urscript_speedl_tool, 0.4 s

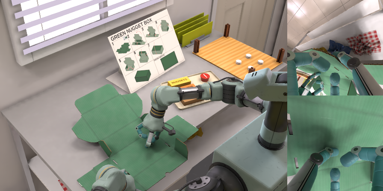R 16 1148 1092, -25 94 -22, -89 -32 -33, 10, tips 0 0 146, 17 10 109, -16 9 108. L -49 1151 859, 22 86 45, -72 46 -53, 10, tips 0 1 147, 16 -10 109, -16 -10 108. Base. Camera 1164, 0 63 78, 100 0 0

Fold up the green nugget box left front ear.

speedl(in_tool([0.000, 0.000, 0.000, 0.00, 0.00, 0.00]), a=5) # right
rq_move(216) # right
set_thumb([0.000, 0.000, 0.000]) # right
set_index([0.000, 0.000, 0.000]) # right
set_middle([0.000, 0.000, 0.000]) # right
speedl(in_tool([-0.012, -0.114, -0.024, 0.00, 0.00, 0.00]), a=5) # left
rq_move(238) # left
set_thumb([0.000, -0.003, -0.001]) # left
set_index([0.000, 0.000, 0.000]) # left
set_middle([0.000, 0.000, 0.000]) # left
set_base([0.000, 0.000, 0.000])
